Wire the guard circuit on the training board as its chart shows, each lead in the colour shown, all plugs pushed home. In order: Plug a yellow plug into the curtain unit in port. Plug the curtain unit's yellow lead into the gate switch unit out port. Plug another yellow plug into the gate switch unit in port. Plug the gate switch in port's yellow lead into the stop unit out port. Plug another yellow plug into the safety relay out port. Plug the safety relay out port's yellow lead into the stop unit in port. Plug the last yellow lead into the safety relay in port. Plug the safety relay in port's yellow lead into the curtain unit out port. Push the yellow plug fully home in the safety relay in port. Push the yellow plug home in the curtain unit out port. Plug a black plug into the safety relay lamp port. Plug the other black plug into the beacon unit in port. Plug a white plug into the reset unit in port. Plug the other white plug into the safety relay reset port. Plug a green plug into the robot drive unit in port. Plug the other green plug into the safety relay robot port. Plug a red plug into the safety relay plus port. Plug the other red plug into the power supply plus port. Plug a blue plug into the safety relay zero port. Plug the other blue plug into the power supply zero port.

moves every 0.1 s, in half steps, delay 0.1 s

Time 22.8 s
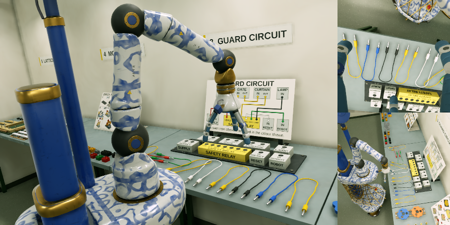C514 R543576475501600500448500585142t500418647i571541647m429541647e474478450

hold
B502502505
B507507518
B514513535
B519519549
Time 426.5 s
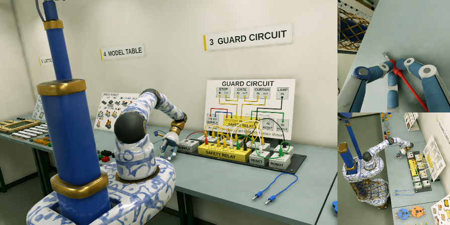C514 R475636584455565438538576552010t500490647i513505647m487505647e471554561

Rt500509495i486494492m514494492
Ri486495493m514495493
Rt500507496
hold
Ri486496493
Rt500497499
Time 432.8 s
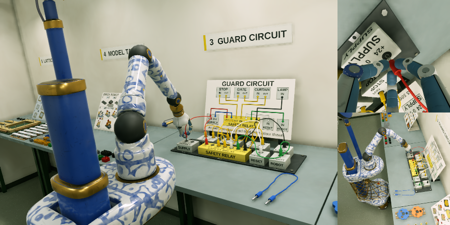C514 R507617617515589544529454584015t500483645i514503647m486503647e468505540

Ri502502500m498502500
Rt500499500
Rt500502500
Ri503503500m497503500
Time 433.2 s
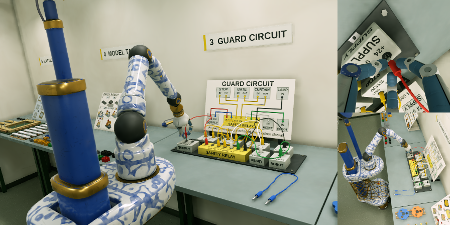C514 R507617617515589544529454584019t500480645i515505647m484505647e468505540

Rt500501501i502504500m498503500
Rm499503500
R500498500i500502500
R500496500498500500500
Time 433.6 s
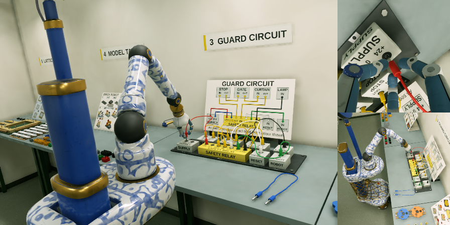C514 R507617617515589544529454584022t500481646i517508647m483508647e468505540

R500490502490500504500m501501499
R500484502480500507500e461518520
R500482504476500509500t500499500i499501500e463524524
R498482504474502509500e479528523
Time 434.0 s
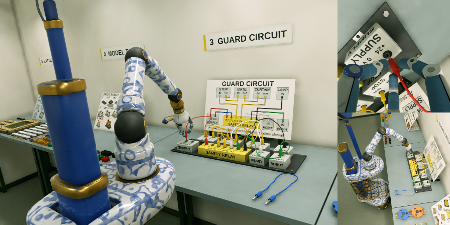C514 R507614617511594533531466589022t500481646i517509647m484509646e462508543

R500488504474500509500e493530522
R500490504476500507500
R502494502484500505500
hold
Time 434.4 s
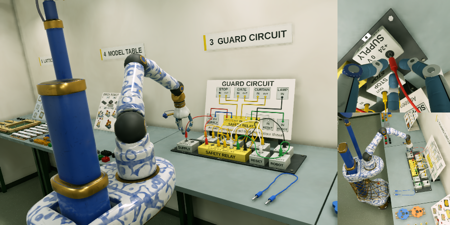C514 R507612617506598517533482593022t500481646i516510647m484509646e462514547

hold
hold
R502500500t500502500i497498499m501500500
R504500500t500505500i495497499m504498500
R504500500i495497500
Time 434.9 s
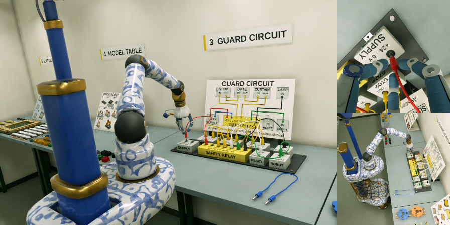C514 R507612617506598516533483593019t500483646i514508646m485509646e462514548

Rt500505500m504498500
R498500498t500505500i497498500m504498500
R496502496t500501500i499499499m501500500
R498504496t500505498i492495496m506496497
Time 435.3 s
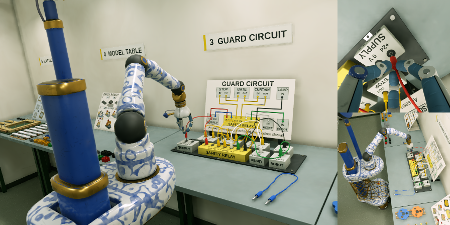C514 R507612617506598516533483593009t500488647i510506646m489507646e462514547

R498508498t500501500i499499500m501499500
R500514500t500503499i497498499m504498499
R500520500t500506497i493496496m508496496
R500530500t500510495i489494493m512493493
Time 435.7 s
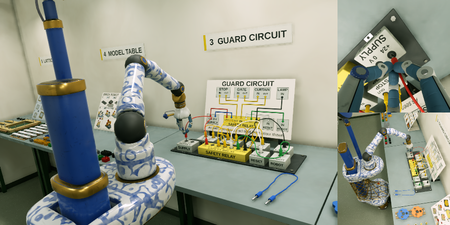C514 R507613617506598517533482593002t500490646i507503645m491505645e462514548

R498536500t500508496i490496494m510495494
R498532500t500505498i493498497m508498497
R498536500t500507496i491498496m509498496
hold
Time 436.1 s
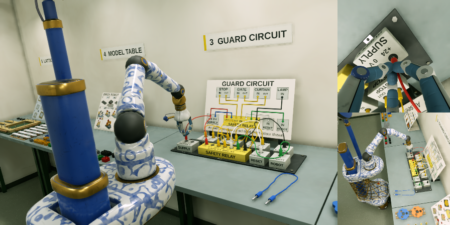C514 R507617616506598517533482593000t500492645i507501643m492502644e463515548

R500516502
hold
Rm510498496
Ri490497496
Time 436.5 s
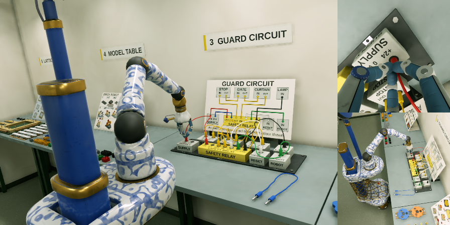C514 R507619616506598517533482593000t500492645i507501644m492501643e463516549

hold
R498510502t500503498i495500498m506500498
R500506502t500494500i504505501m496505501
R500504502t500487502i512509503m489509503
R500502502t500487502i514511504m488510504
R500498502i514510503m488510503
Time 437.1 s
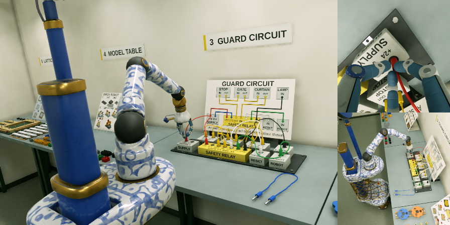C514 R507619617506598517533483593020t500480647i515508646m485508646e463516549

R500490500i505504501m495504501
R506466490496502502500
R511442477490504504500i499499500m501499500
R520444459484508507500i499499500
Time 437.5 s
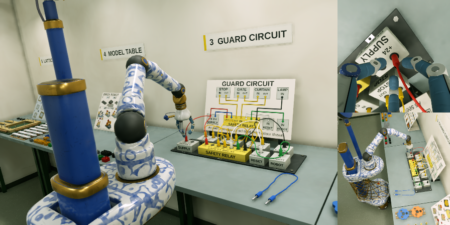C514 R508614615505599514534485593031t500477647i521512647m479512647e463515548

R531460442478510509500
R540478426475512511500
R544492416475512511500e526502499
R548502410477512511500e528504499
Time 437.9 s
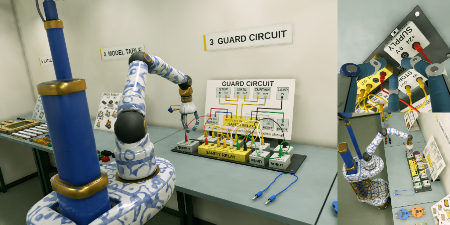C514 R515606601499600499542501591030t500477647i520511647m480511646e467511545

R548510406477510511500
R549514402479510511500
R549518404481510511500
R549518404480510509500
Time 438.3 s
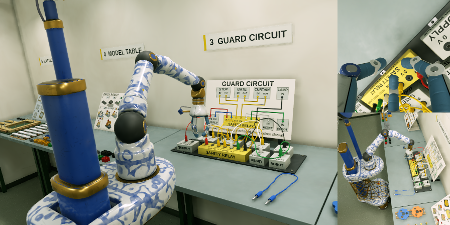C514 R525609580490598484548519586030t500477647i520511647m481511646e474511544

R549518404480510509500
R547516404481508511500e544520500
R549516404483508513500e546526500
R549516404483510511500
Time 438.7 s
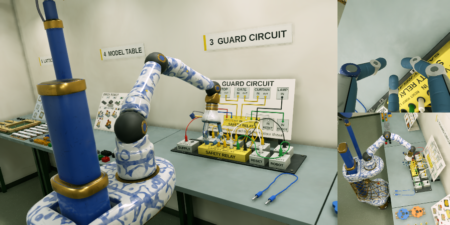C514 R536612559481594472551534579030t500477647i520511647m481511646e483514543

R547518404483510511500
R547518404483510513500
R549518404483508513500
R549518404483508513500
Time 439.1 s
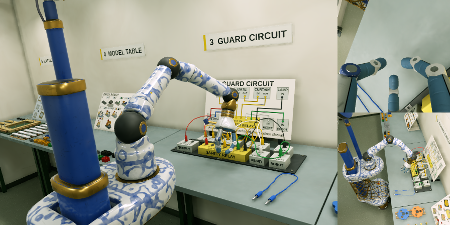C514 R548617534468586461553550568030t500477647i520511647m481511646e499522541

R549518404483508511500
R549518404485510511500e563552481
R548518406485510513500
R548520408485508513500
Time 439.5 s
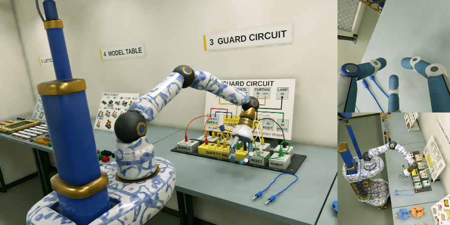C514 R558620513457578454552563558030t500477647i520511647m481511646e514533535

R546520410487508513500
R542522416488506511500
R538524422488506511500
R535526428488506509500
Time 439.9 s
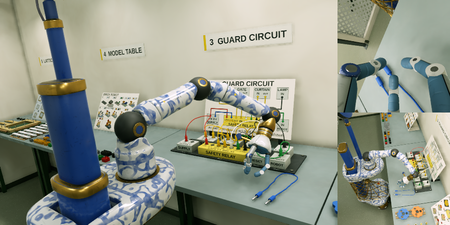C514 R566624496449570450549572549030t500477647i520511647m481511646e524543528

R531526436490504508500
R518518461
R505508486
hold
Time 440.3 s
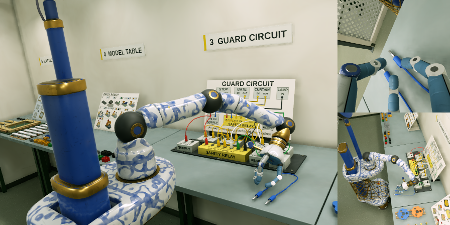C514 R572629485444564448546577544030t500477647i520511647m481511646e533555518

hold
R494512490
R483524481
R485526485500502498500
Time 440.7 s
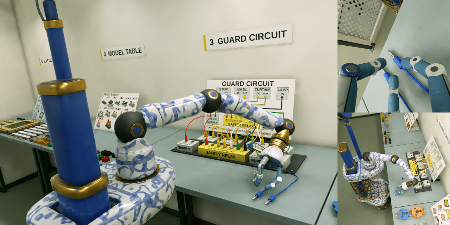C514 R570631484444564448547577544030t500477647i520511647m481511646e533555518

R492524492
R496522496500500500500e498520506
R498516498e500518504
R500510500
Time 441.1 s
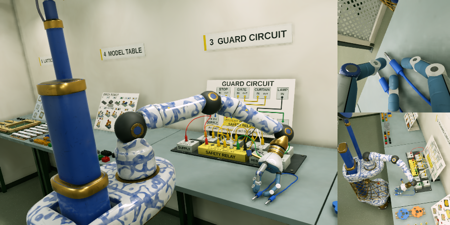C514 R569636482444564448547577544029t500477647i520511646m481511646e532557519

hold
Ri500503501m499503501
Rm499504501
Rt500503500i497502501m502502501
Rt500506500i495500501m504500501
hold
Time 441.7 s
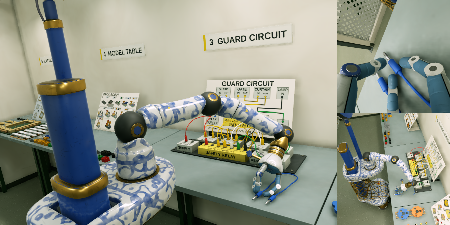C514 R569636482444565448547576544027t500478647i519509646m481509646e532558519

Rt500506500i495499500m505500500
Rt500506500i494499500m505499500
Rt500506500i494499500m505499500
Rt500506500i499501500m500501500
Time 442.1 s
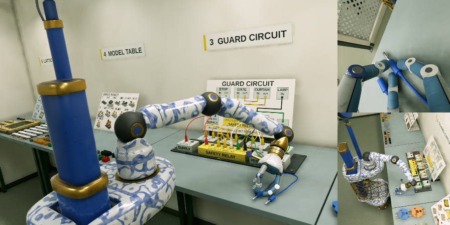C514 R569636482444564448547576544014t500485647i514506647m486506646e532558519

Rt500506500m500502500
Rt500506499
Rt500502498i494498498m505499498
Rt500504496i490495495m509496496
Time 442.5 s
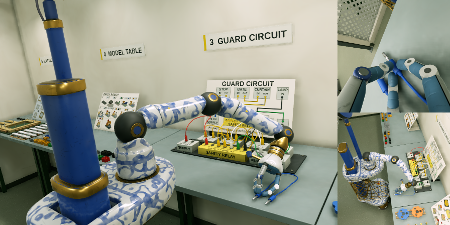C514 R569636482444564448547576544011t500491648i514507647m486507647e532558519

Rt500504497
Rt500505497i490496495m510496495
Rt500506497i489496495m511496495
Ri488496494m512495494
Rt500507497i487496494
Rt500506497m512495494
Rt500497500
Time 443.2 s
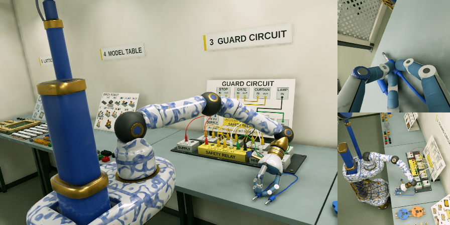C514 R569636482444564448547576544007t500493645i512505646m487505646e532558519

Ri492497496m508497496
Rt500497500
Rt500496500m508499497
Ri492499497
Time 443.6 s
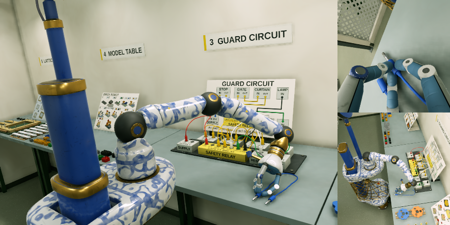C514 R569637482444565448547576544009t500489645i512504646m487504646e532558519

Rt500496500
Rt500496500i494500498m506499498
hold
hold
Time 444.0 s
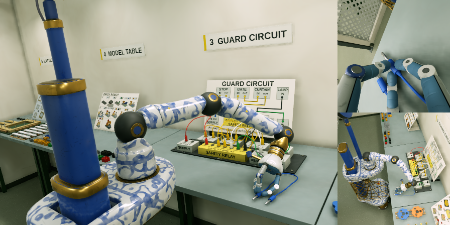C514 R569637482444565448547576544013t500484646i512504646m487504646e532558519

hold
R496484500500502498500
R490466502502504496500
R480450505508506492500
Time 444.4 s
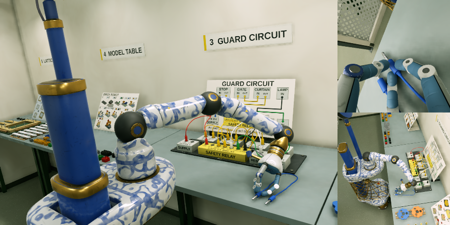C514 R569635482444565448548576544013t500483646i512504646m486504646e532556519

R470438507511510487500
R461426512513514485500
R455416514515516481500
R453408514515516479500
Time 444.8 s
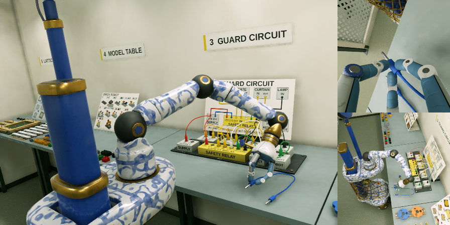C514 R563623484447573458558568546013t500483646i512504646m486504646e526537523

R453402512515516479500e428386497
R453400512515518479500
R453398514513518477500
R451396514513518477500
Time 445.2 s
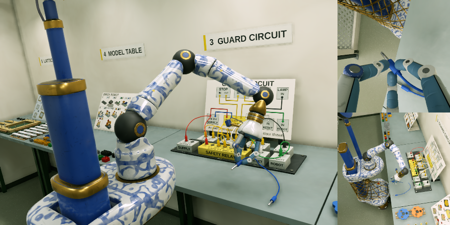C514 R551600488458587475575549544013t500483646i512504646m486504646e505505520

R451396514513518477500
R455398512511518477500
R457398512509516478500e390426427
R463398512507514482500
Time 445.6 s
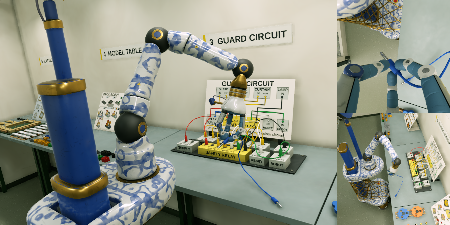C514 R542581490471595487587531538013t500483646i512504646m486504646e487489511

R468398510507512484500
R476398505505510486500
R482400503504510490500e471488321
R488402503504508490500e489506360
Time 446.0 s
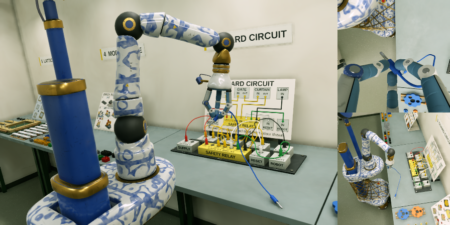C514 R536559493485599494594516531013t500483646i512504646m486504646e468478482

R488400505504508490500e486510413
R486398505504508490500e486508449
R488400503502508490500e488506469
R488400503502508490500
